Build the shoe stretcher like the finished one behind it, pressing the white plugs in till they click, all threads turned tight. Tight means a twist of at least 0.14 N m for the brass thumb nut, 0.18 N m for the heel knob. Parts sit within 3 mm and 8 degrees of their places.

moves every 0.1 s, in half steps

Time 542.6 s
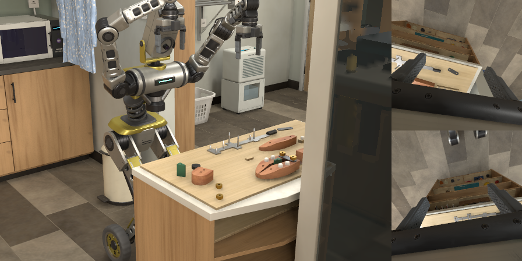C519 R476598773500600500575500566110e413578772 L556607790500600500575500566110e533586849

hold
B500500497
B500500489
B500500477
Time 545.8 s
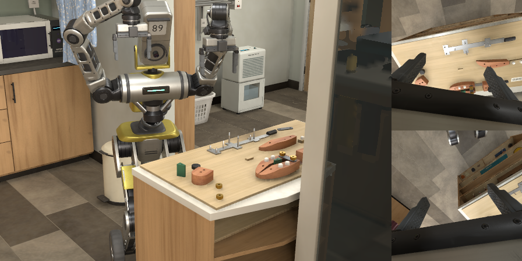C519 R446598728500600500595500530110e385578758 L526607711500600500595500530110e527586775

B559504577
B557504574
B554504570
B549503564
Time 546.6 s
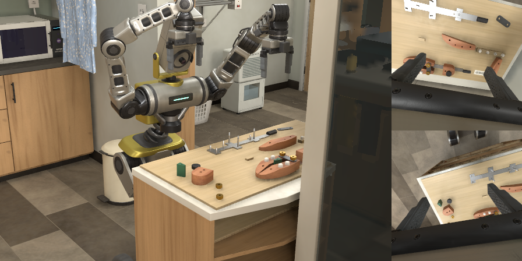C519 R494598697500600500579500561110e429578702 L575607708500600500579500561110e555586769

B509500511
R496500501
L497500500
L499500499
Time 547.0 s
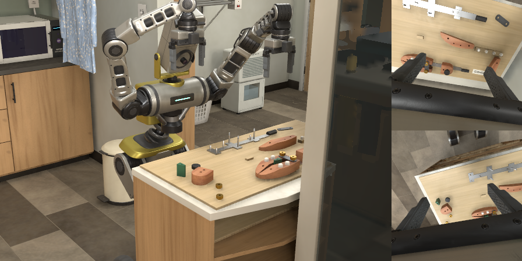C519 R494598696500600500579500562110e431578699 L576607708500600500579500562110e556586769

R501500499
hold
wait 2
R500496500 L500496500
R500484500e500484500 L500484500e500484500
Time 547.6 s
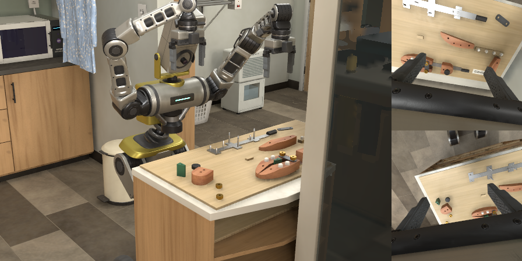C519 R495598696500600500579500562110e432578699 L576607708500600500579500562110e556587768

R500472500e499470499 L500472500e501468501
R500460500e500460500 L500460500e500460500
R500450500e504458501 L500450500e491460492
R500448500e504454507 L500448500e483454489
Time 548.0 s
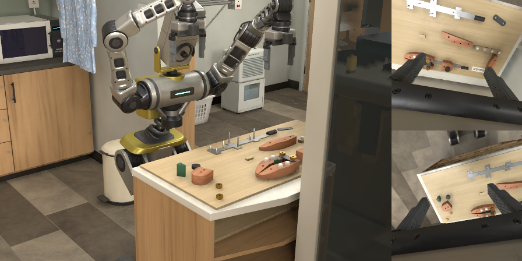C519 R495589696500600500579500562110e432570699 L576598708500600500579500562110e555579767

R500454500e500456506 L500452500e489456494
R500458500e499458501 L500458500e499458499
R500460500e499458499 L500460500e501458501
R500460500e499460499 L500460500e501458501
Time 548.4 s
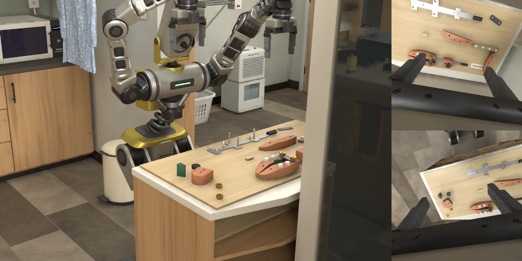C519 R495580696500600500579500562110e432560700 L576588708500600500579500562110e554569767

R500460500e500460497 L500460500e504460501
R500458500e500458500 L500458500e500458500
R500458500e500458500 L501458499e499458499
R500458500e500458500 L500458500e500458500
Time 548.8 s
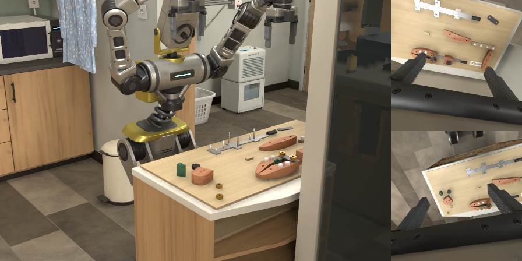C519 R495570696500600500579500562110e432551700 L576579708500600500579500562110e554560767

R500460500e500458500 L500460500e501458501
R500464500e499460496 L500462500e510462504
R500472500e493462493 L500472500e516460513
R500484500e496476496 L500486500e511474511
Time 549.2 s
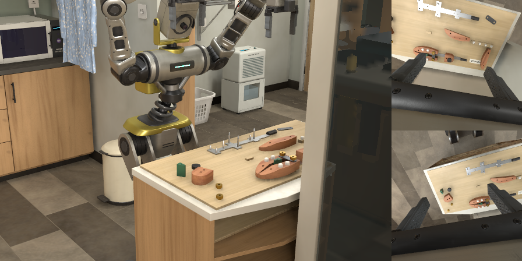C519 R495563696500600500579500562110e432543699 L576572708500600500579500562110e556551768

hold
R500500500
hold
hold
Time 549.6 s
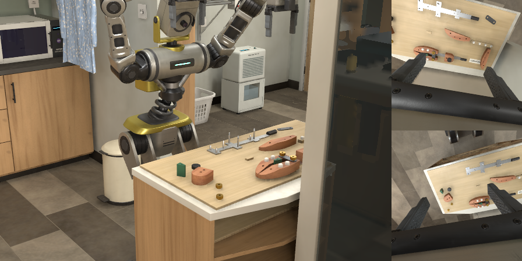C519 R495562696500600500579500562110e431542699 L576571708500600500579500562110e556550768

R498534479500514500460 L520528506500472500460e524504518
R497570458500526500460 L540558511500442500460e543508536
R498596442500536500460 L555578512500422500460e554516542
R498606436500540500478e471538446 L561586515500410500485e558524538
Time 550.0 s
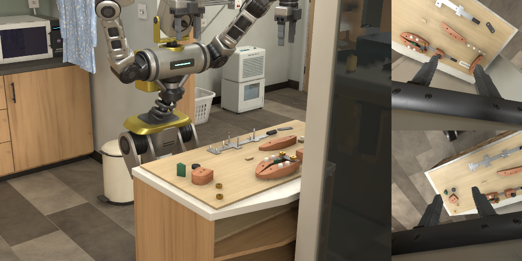C519 R494575688500600500588500548049e427545694 L583582710500600500552500586062e564552774

R495610434500542500500 L562592517499404501500e558530535
R497612432500542500500e480550444 L564594515499404501500e557540531
R497612435500542500500e484550448 L565592516500404500500e554546525
R495612434500542500500e488556446 L565592516500404500500e551550522
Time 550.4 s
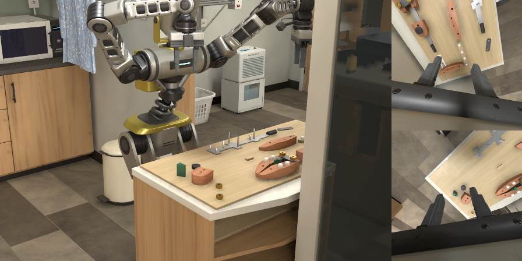C519 R494596676500600500598500522048e423555682 L595599713500600500492500600057e576560781

R495610434499542499500e491554455 L564592518500404500500e548552519
R495610434499542499500e494556458 L564594518500404500500e541552515
R495610434500542500500e498558459 L564594518500404500500e537554511
R495612434500542500500e503566458 L565592516500404500500e535560510
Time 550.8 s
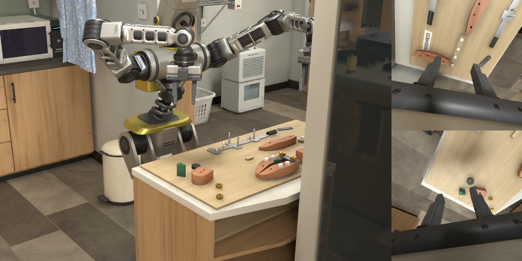C519 R492624660500600500599500486048e422568672 L611622717500600500423500563057e586572784

R495612434500542500500e505562463 L564592515500404500500e530556504
R497610435499542499500e507564467 L564592515500404500500e524556501
R497606438497540500500e510558473 L564592518501404499500e518554496
R497598441499538501500e517546480 L564594518501404499500
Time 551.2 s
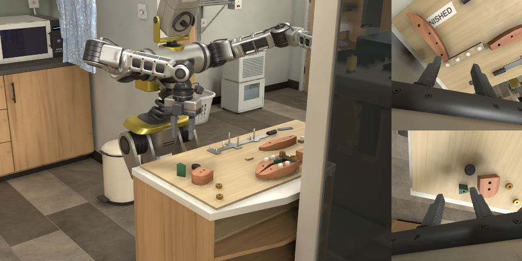C519 R492648646500600500590500456048e423581665 L625642721499600500400499497057e591585784

R497578452500530500500e515538484 L559590514499410499500
R498558465499522499500e507540487 L552582512499422499500e508554483
R500530480499512499500e501528493 L538566510500442500500e506550486
R500510494 L524552507500462500500
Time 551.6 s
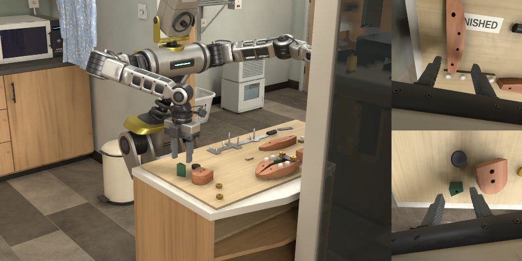C519 R491661638500600500581500441048e426589662 L636660724499600500418499442057e593596780

L511528503
L503508503500496497500
L500498500
L500498500500500500500
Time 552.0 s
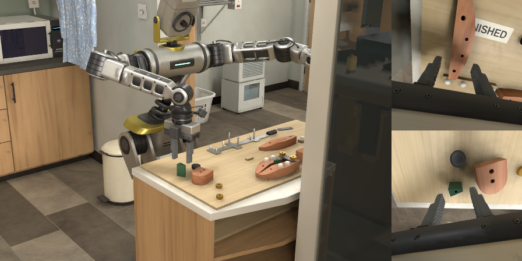C519 R491661638500600500581500441048e426589662 L637664724500600500423500436057e593597780

L500500500
hold
R500502500
R499522501500498500500
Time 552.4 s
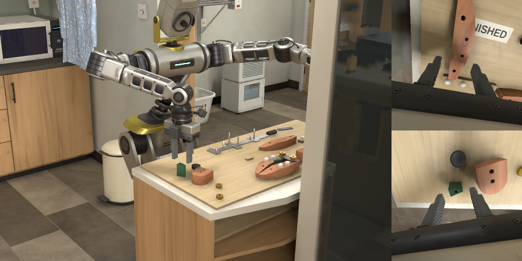C519 R491662638500600500581500441048e426589662 L637664724500600500423500436057e593598780

R497544503
R497552500500498500500
R499546499
R500528500
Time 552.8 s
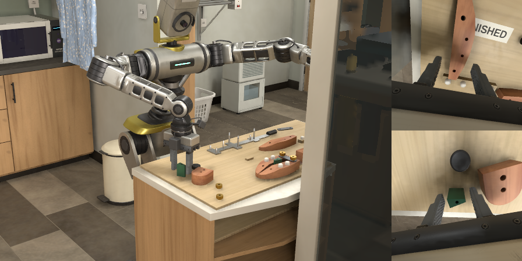C519 R491672638500600500582500442048e426593661 L637664724500600500423500436057e593598780

hold
hold
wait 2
R500500500500500500460
R500500500500500500460
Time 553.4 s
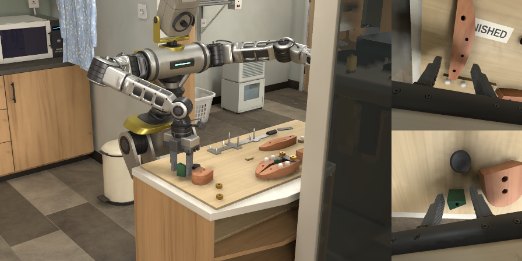C519 R491672638500600500582500442037e427594661 L637664724500600500423500436057e593598780

R500500500500500500463
hold
R501494501
R503462503500502500500
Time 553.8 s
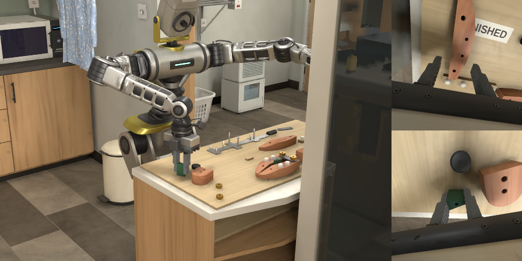C519 R491671638500600500582500442027e427594661 L637664724500600500423500436057e593598780

R509430511500510500500
R526430542500538500500e507458510
R547450577500568500500
R560472599500584500500
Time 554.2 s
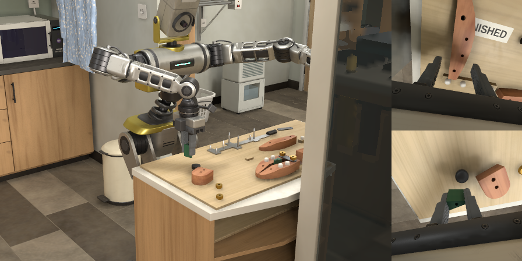C519 R498658650500600499557500418027e428586663 L637664724500600500423500436057e593598780

R564490606500592500500
R564500606500596500500e569466512
R566502607501596499500e578464518
R566500607501596499500
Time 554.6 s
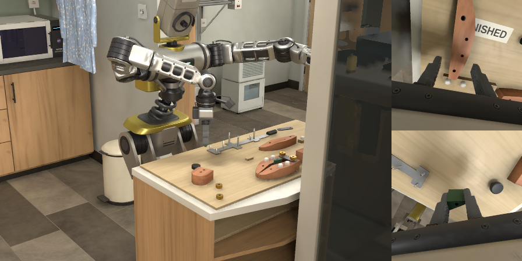C519 R512658673500600499490499400027e443579666 L637664724500600500423500436057e593598780

R566500607500596500500
R563502601500592500500
R557504593501584499500
R543514570501566499500e564484538
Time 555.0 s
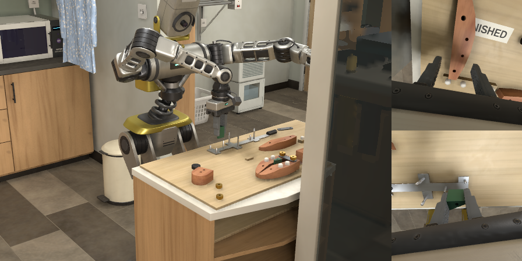C519 R525658694500600500433500426027e461573673 L637664724500600500423500436057e593598780

R529522545500544500500
R514516523500524500500
hold
hold
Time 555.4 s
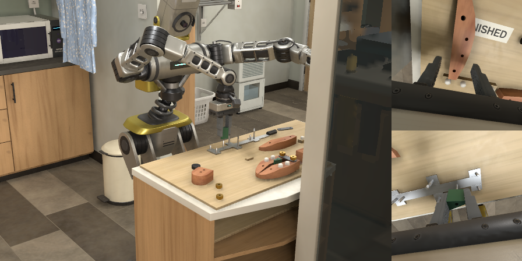C519 R528661698499600500422499437027e468572677 L637664724500600500423500436057e593598780

hold
R499506501 L497520500
R499512501 L493538499
R499512501500498500500 L496544499
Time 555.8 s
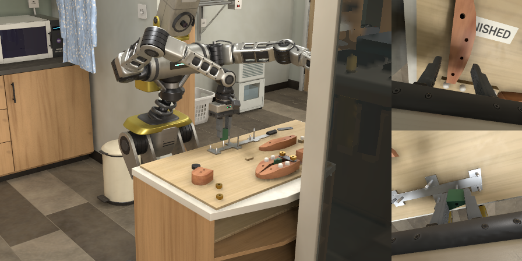C519 R528663698500600500422500437027e468573677 L636669724500600500423500436057e593599780

R499512499 L500536500
R499516499 L500520500
R500520500 L500506500
R500520500
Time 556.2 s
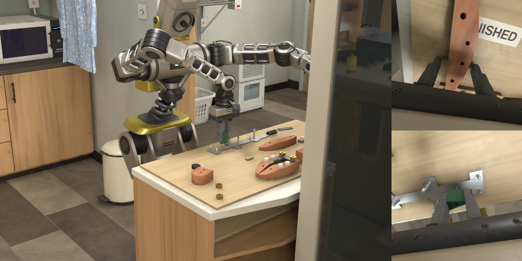C519 R527666698499600500423499436027e469574677 L636673724500600500423500436057e593602780

R500520500
R500522500 L500500500
R500520500
R500512500
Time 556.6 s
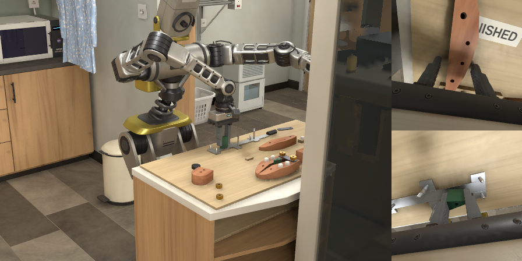C519 R527671698499600500423500436027e471576676 L636673724500600500423500436057e593602780

hold
hold
R500500500500500500531 L500500500500500500460
L500500500500500500460
L500500500500500500460
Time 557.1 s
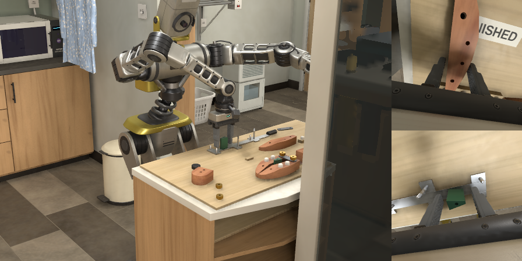C519 R527671698500600500423500436058e471577676 L636673724500600500423500436033e593602780

L500500500500500500468
R500494500 L500494500
R500466500 L500462500
R497434494500504500500 L493428499500502500500
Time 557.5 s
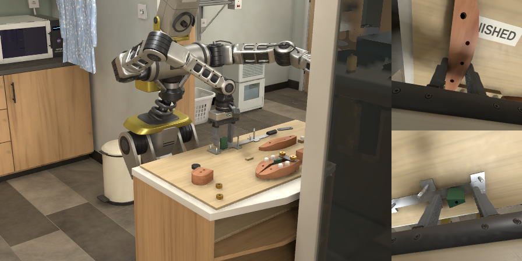C519 R527668698500600500423500436058e470575676 L636670724500600500423500436032e593600780

R488424466500518500500 L462416493500516500500
R480432435500534500500 L426428489500530500500
R472460408500546500500 L399458485500542500500
R468486393500554500500 L382486482500550500500e499468527
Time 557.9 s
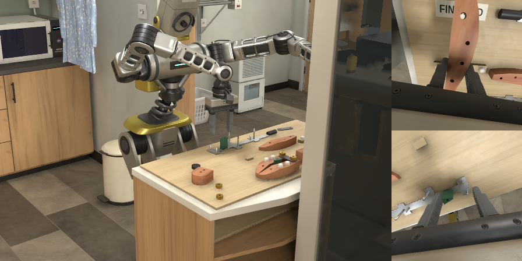C519 R524654686500600500411500455058e459570674 L623655722501600500412500453032e593590787

R468500387500558500500e449524469 L375500481501552501500e496474513
R467502386500558500500e450542462 L374500480500552503500e496480501
R467502386500558500500e457540469 L374500480500552503500
R468500387500558500500e466540475 L375500481500554500500
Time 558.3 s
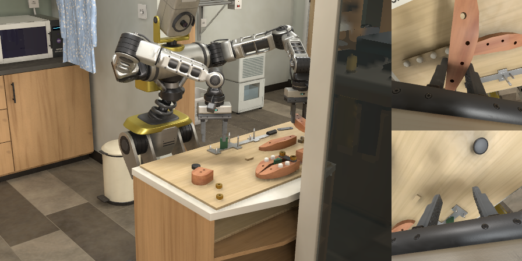C519 R517654664500600501400500492058e448577667 L599655718500600500401500485032e592586788

R467500389499558501500e474536480 L375502481500554500500
R467504389499556501500e487526487 L374500480500552503500
R471514398497552500500e494530489 L375500481500552503500
R475526414499546499500e497542486 L377502483501552501500
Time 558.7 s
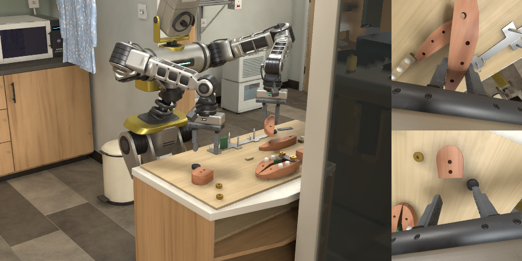C519 R510655638500600500408500538058e445584664 L569655714500600500404500530032e589583781

R483538441500530500500 L375500481500552500500
R491544469500514500500 L375500481499552501500
R500528492 L381502484500550503500
L392504484501544501500
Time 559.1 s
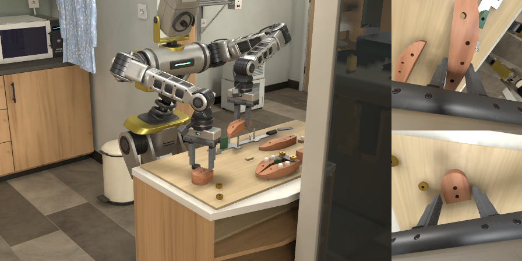C519 R507663629500600501414500552058e445591662 L542655710500600500423500564032e582581767

R501500501 L416510488500534500500
R500500500 L443516492499524501500
L472514497499512501500
hold
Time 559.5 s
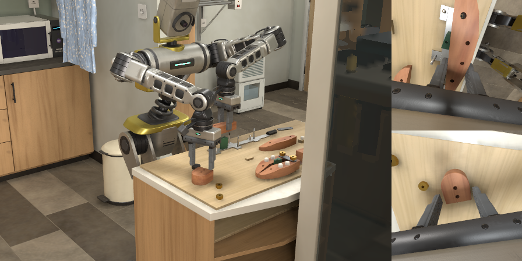C519 R507663629500600500414500551058e445590662 L529658708500600500436500577032e577583758

hold
L501498499
L501500499500500500500
L500506500500506500500
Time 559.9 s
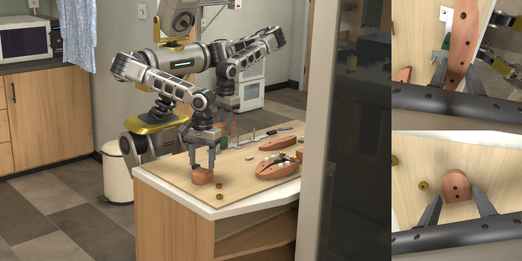C519 R507663629500600500414500551058e445590662 L529658708500600500436500577032e577583758

L500514503500510500500
L499514501
L500512500
L500518500e496500496
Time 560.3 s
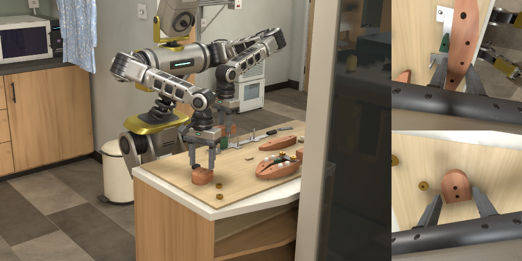C519 R507663629500600500414500551058e445590662 L529661708500600500440500580032e577584757

L500522500500498500500e497504494
L500514500
L500506500500498500500
hold
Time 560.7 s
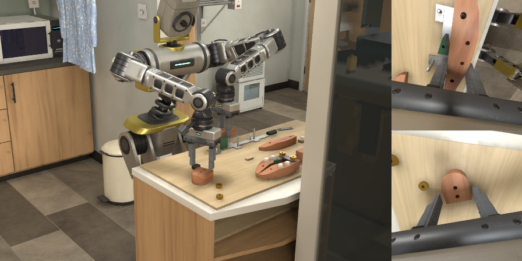C519 R507663629500600500414500551058e445590662 L529664708500600500439500579032e577585756

hold
R500500500500500500520
hold
hold
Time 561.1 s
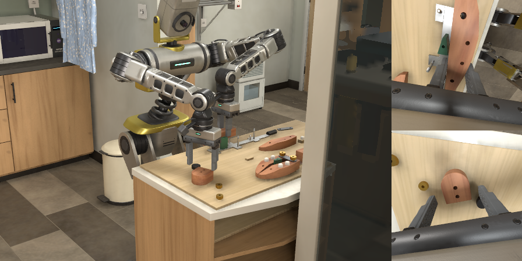C519 R507663629500600500414500551078e445590662 L529664708500600500439500579032e577585756

hold
R500504500 L500500500
R501520501500502500500 L501508499500496500500
R501538501 L501516499500492500500
R503544500499502501500 L501518499
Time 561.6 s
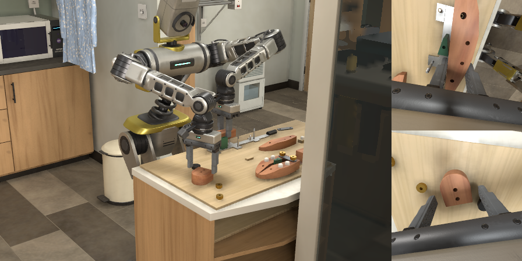C519 R507667629500600500415500552078e446592662 L529666708500600500437500577032e577586756

R500540500 L500514500
R500524500 L500514500
L500516500
L500518500
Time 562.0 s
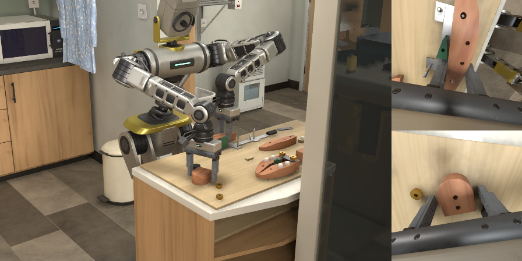C519 R508673629500600500415500553078e447595661 L529669708500600500436500577032e576587755

L500518500
hold
hold
hold
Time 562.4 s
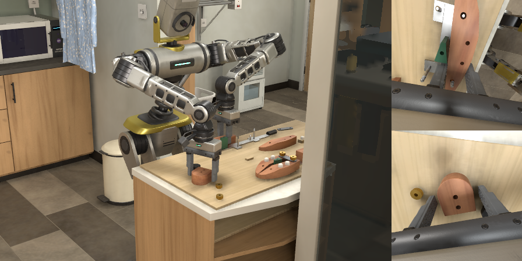C519 R508673629500600500415500552078e447595661 L529672708500600500436500577032e576589754

R500500500500500500460 L500502500500500500512
R500500500500500500460
R500500500500500500460
R500500500500500500490
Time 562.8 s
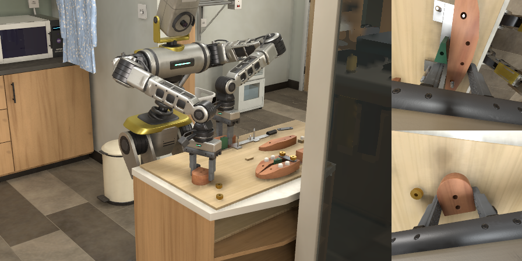C519 R508673629500600500415500552055e447595661 L529672708500600500436500577044e576589754

R500478500500500500490 L500478500
R499440501500500500490 L500440500
R510416521501480499500 L523418500
R529422556501448499500 L559422497
